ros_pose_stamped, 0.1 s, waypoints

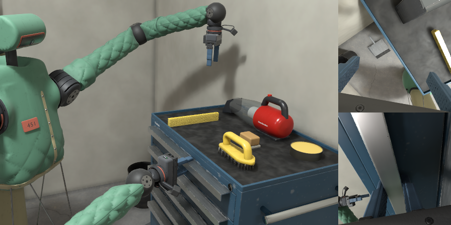R 726 66 64, 47 88 0, 0 0 -100, 24. L 671 554 339, 0 0 -100, 0 -100 0, 110. Camera 1030 -963 606, -33 89 -32, 93 35 2
right_pose: {position: {x: 0.7256, y: 0.0660, z: 0.0640}, orientation: {x: -0.686, y: 0.171, z: -0.172, w: 0.686}}
right_gripper: {position: 0.0239}
left_pose: {position: {x: 0.6710, y: 0.5542, z: 0.3389}, orientation: {x: 1.000, y: 0.000, z: -0.001, w: 0.000}}
left_gripper: {position: 0.1100}

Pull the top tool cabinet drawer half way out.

right_pose: {position: {x: 0.7226, y: 0.0634, z: 0.0644}, orientation: {x: -0.688, y: 0.169, z: -0.170, w: 0.685}}
right_gripper: {position: 0.0000}
left_pose: {position: {x: 0.6712, y: 0.5335, z: 0.3326}, orientation: {x: 1.000, y: 0.000, z: 0.000, w: 0.000}}
left_gripper: {position: 0.0990}
